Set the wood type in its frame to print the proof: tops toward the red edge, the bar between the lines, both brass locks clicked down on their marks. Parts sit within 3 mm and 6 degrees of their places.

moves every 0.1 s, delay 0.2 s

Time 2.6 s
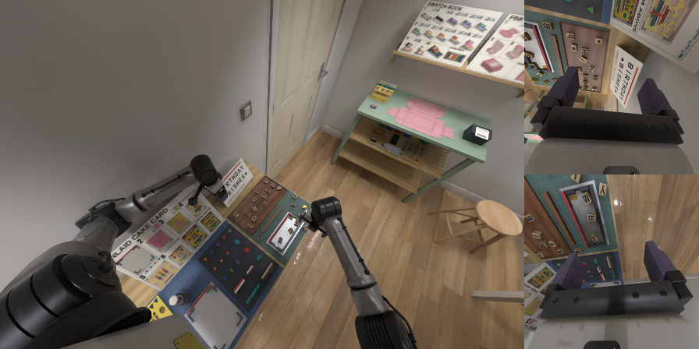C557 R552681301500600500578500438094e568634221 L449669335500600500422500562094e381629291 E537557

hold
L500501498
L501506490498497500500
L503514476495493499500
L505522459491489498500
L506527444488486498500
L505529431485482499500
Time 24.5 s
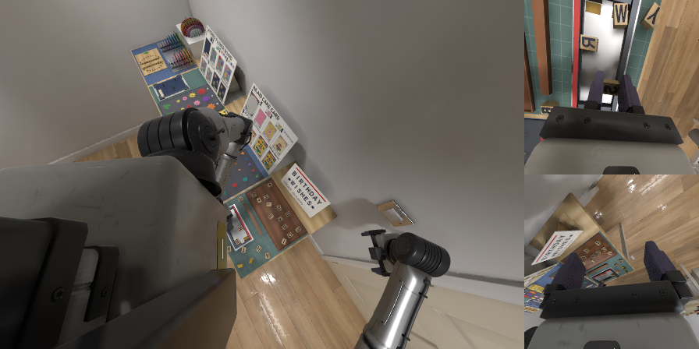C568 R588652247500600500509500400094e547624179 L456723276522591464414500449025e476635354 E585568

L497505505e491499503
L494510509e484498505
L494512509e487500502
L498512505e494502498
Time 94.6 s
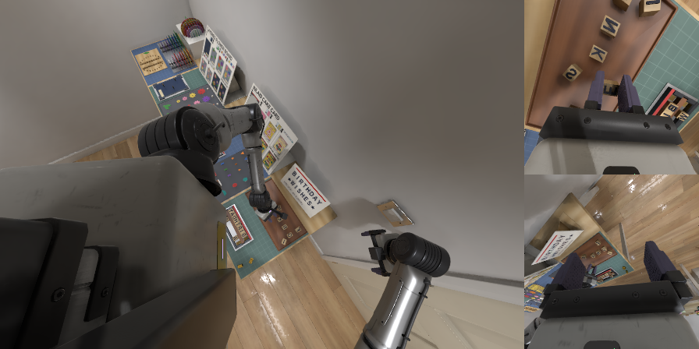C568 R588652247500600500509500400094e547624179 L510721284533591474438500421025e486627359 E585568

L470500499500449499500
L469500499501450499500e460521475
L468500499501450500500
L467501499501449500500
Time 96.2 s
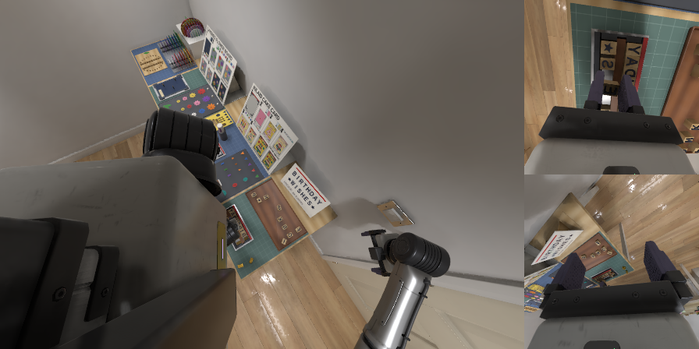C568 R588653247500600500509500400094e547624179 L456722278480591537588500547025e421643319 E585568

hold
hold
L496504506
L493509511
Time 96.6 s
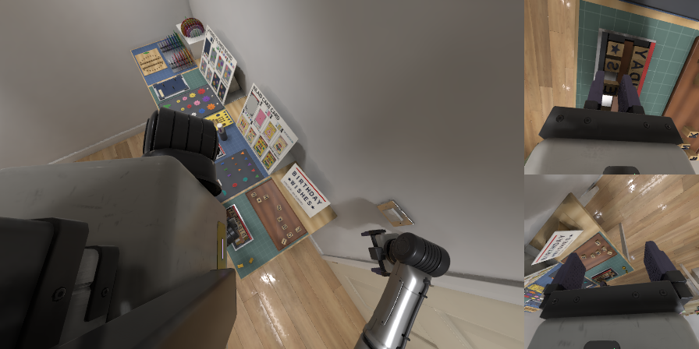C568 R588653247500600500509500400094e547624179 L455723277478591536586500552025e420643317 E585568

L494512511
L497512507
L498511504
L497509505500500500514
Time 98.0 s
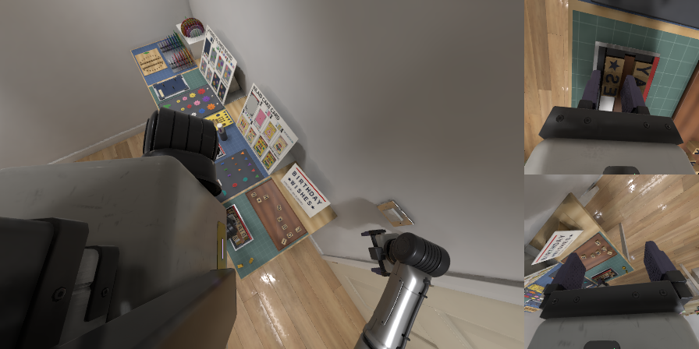C568 R588653247500600500509500400094e547624179 L452730283479591536586500551035e420643319 E585568

L529488518
L544494528500499500506
L552498534
L557500536
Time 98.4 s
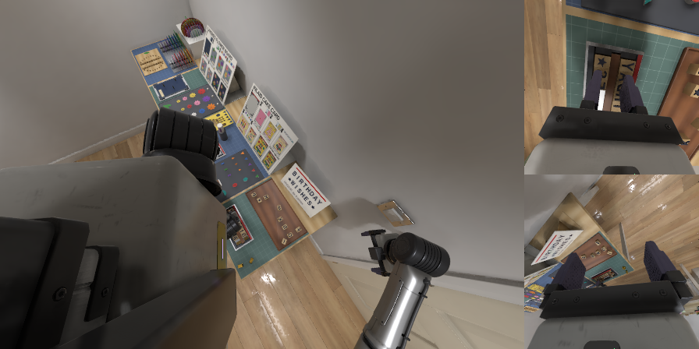C568 R588653247500600500509500400094e547624179 L458723286479591536586500551031e421642323 E585568

L557500536
L557500536
L555500535
L546502529500499500500
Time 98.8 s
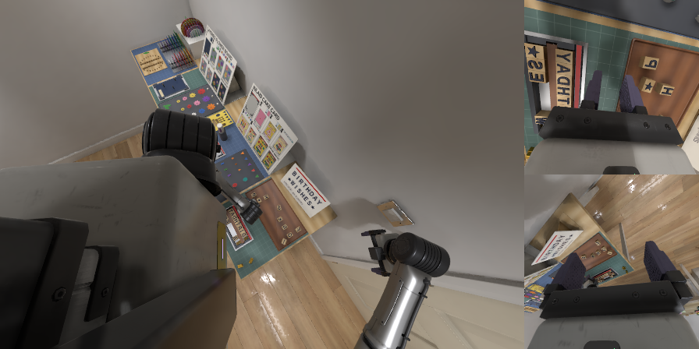C568 R588653247500600500509500400094e547624179 L481723301478591536585500552031e434645330 E585568

L533504521
L519506512
L510505507
L503503502
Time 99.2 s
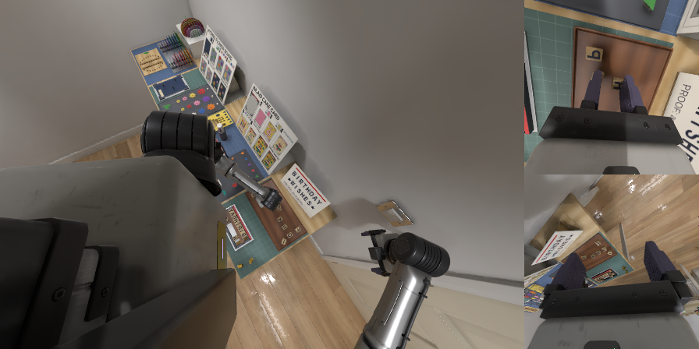C568 R588652247500600500509500400094e547624179 L500724313477591536585500553031e447647334 E585568

hold
hold
L500508500500502500504
L500515501500503500489
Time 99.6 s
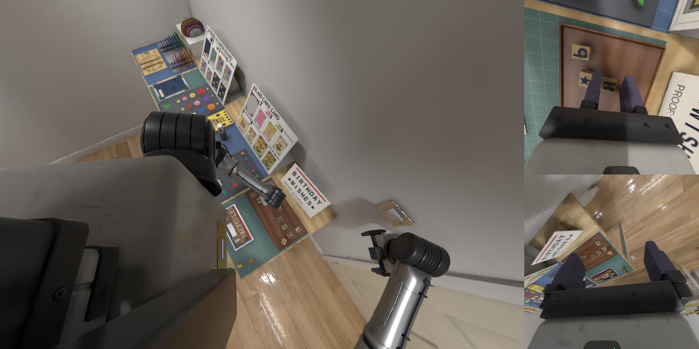C568 R588653247500600500509500400094e547624179 L503725315478591536585500553031e449647334 E585568

L500512501
L501506501500501500500
L501502500
hold
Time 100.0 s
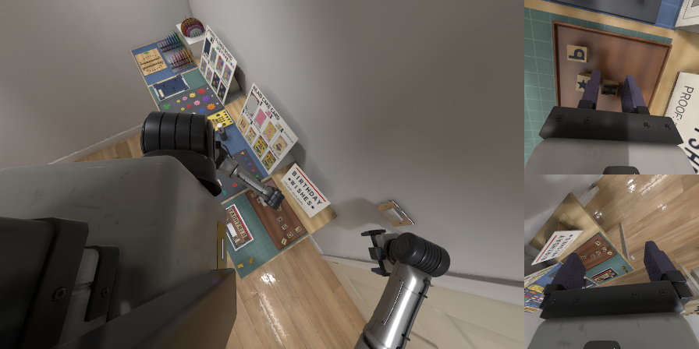C568 R588653247500600500509500400094e547624179 L503730315478591536586500551035e450648333 E585568

hold
hold
L500500500500500500493
hold
L500500500500500500504
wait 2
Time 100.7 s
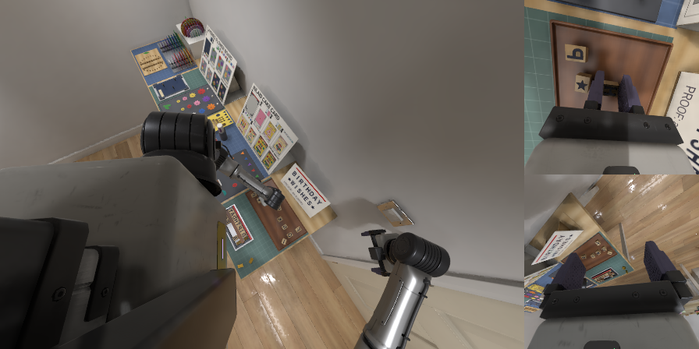C568 R588653247500600500509500400094e547624179 L503730315479591536587500550025e450648332 E585568

L500488500
L499477499
L493477494
L484484486
L471491475
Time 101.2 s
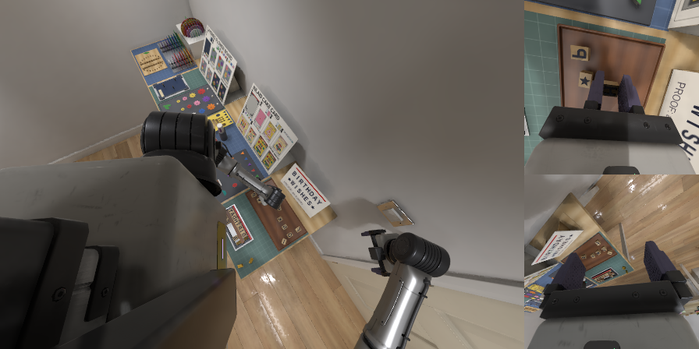C568 R588652247500600500509500400094e547624179 L503724315479591536587500550025e449647334 E585568

L462497466
L456500461
L456500461500499500500
L457500462
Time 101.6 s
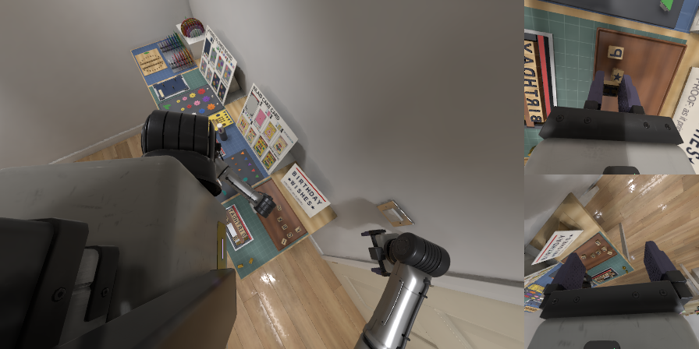C568 R588653247500600500509500400094e547624179 L490721303479591537587500550025e441646332 E585568

L457500461
L457500461
L458501463500499501500
L465503470
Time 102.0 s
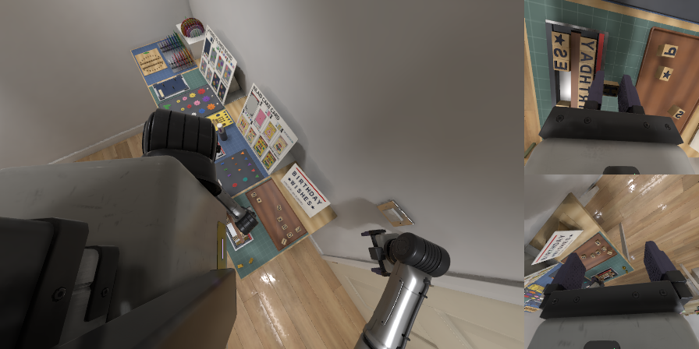C568 R588652247500600500509500400094e547624179 L472721287479591536586500551025e430646324 E585568

L475504477
L485505486
L493505493
L498503498
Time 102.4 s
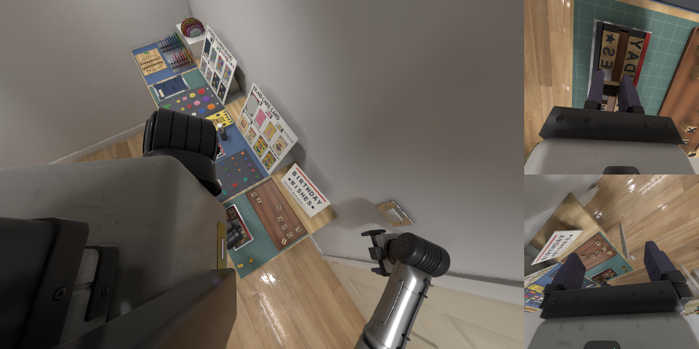C568 R588652247500600500509500400094e547624179 L458722275478590536586500552025e423645316 E585568

hold
hold
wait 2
L496504507
L492509512500500499500
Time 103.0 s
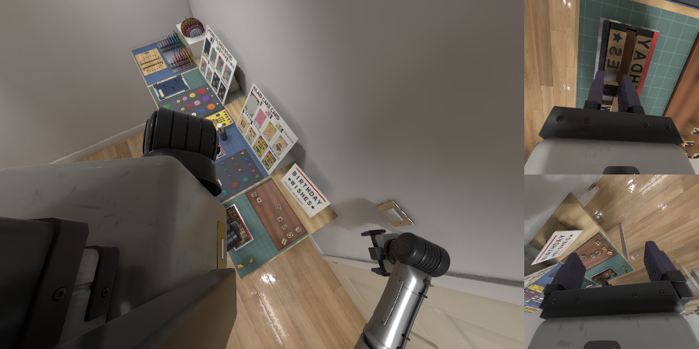C568 R588653247500600500509500400094e547624179 L457723274478590536586501552025e422645315 E585568

L493512511
L497512504
L500511502
L499509502500500500515
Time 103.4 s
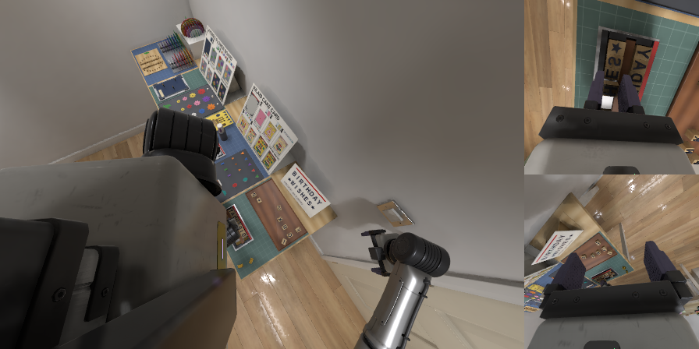C568 R588653247500600500509500400094e547624179 L455726278478591536586500552025e421644317 E585568

L498505501500500500510
hold
hold
hold
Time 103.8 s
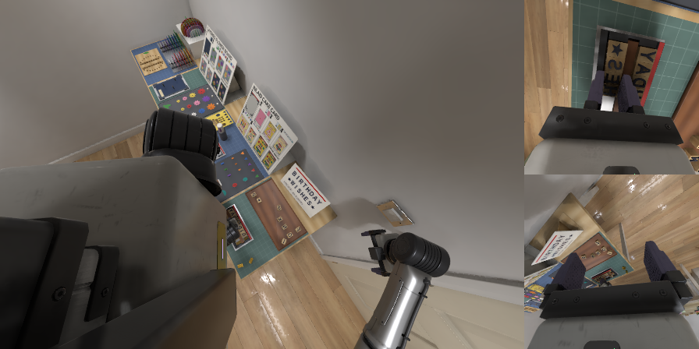C568 R588652247500600500509500400094e547624179 L455730278478591536586500552025e422645316 E585568

L501500500
hold
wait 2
L500491500
L503483501500502500504
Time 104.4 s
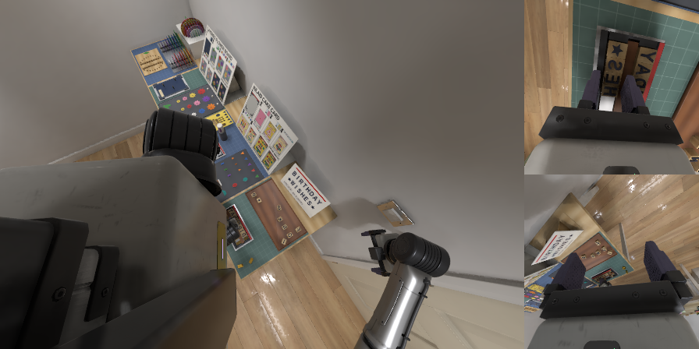C568 R588653247500600500509500400094e547624179 L455730278478591536586500552035e422645316 E585568

L515483506500512500500
L532488512500524500500
L550493518500537500500
L560498520500546500500
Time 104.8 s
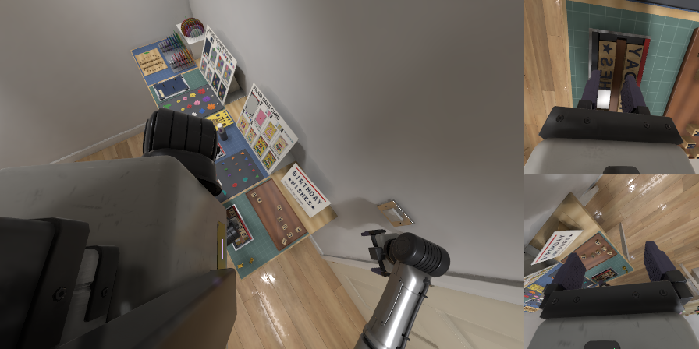C568 R588653247500600500509500400094e547624179 L459724280483591538591500541039e423644319 E585568

L564500521500549500500
L564500519500549500500
L564500518500549500500
L563500517500549500500
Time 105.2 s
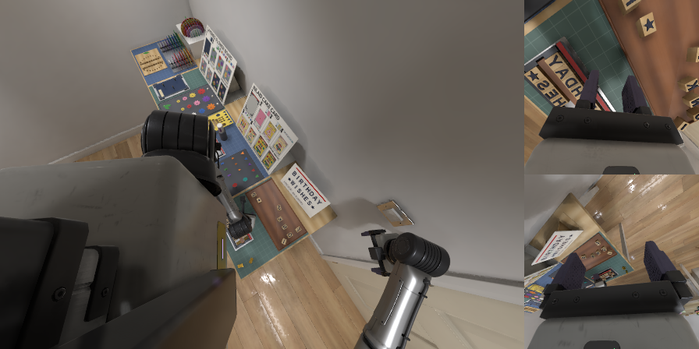C568 R588653247500600500509500400094e547624179 L484723288510591541597500476039e440646332 E585568

L562500516500549500500
L560500515500548500500
L549502511500540500500
L535504508499530500500
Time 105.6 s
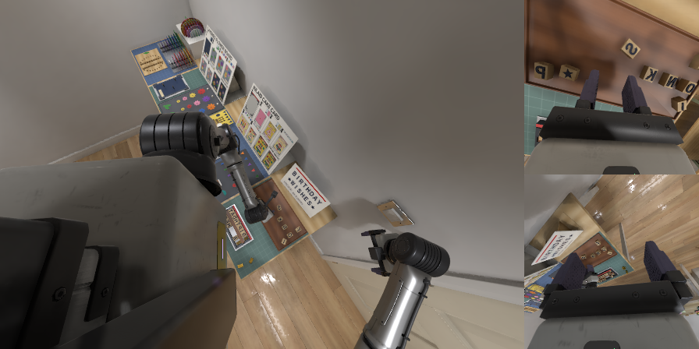C568 R588653247500600500509500400094e547624179 L511723295535591524557500418039e461642346 E585568

L520505504499518500500
L510505502500508500500
L504503500500503500500
hold
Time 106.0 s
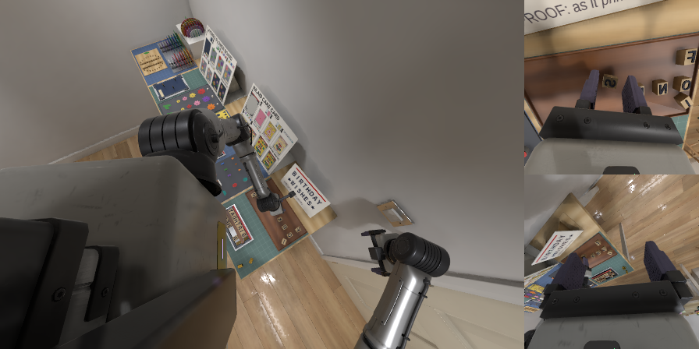C568 R588652247500600500509500400094e547624179 L524725299541591509522500402039e473636353 E585568

L500500501
hold
hold
hold
L500508500500501500500
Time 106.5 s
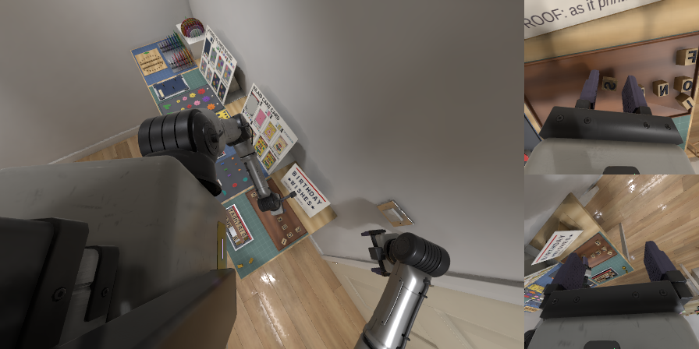C568 R588653247500600500509500400094e547624179 L525725298541591509520500402039e474636353 E585568

L499514501500501500481
L499512501500501500500
L499506501
L500503500
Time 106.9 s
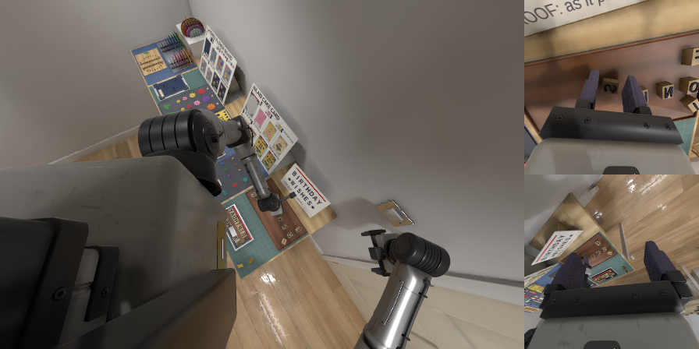C568 R588653247500600500509500400094e547624179 L525729299542591508519500402033e474637351 E585568

hold
hold
L500501500500500500493
L500501500500500500504
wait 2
L500489500
L499477499500501500500
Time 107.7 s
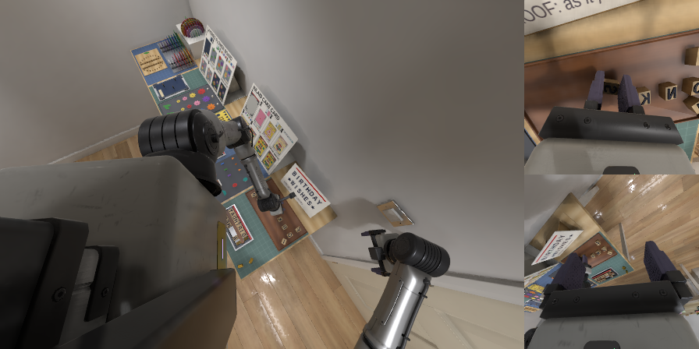C568 R588653247500600500509500400094e547624179 L525730299542591508519500402025e474637351 E585568

L491476496500505500500
L481484489500512500500
L464493479500521500500
L451498471500528500500
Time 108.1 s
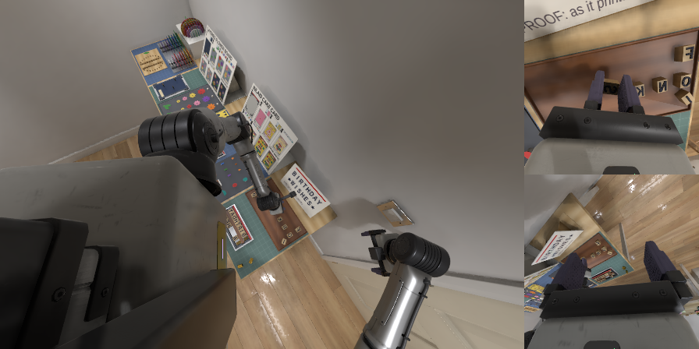C568 R588652247500600500509500400094e547624179 L523723298542591507516500401025e473634355 E585568

L443500468500532500500
L443500467499533500500
L443500468499533501500
L441500468500533501500
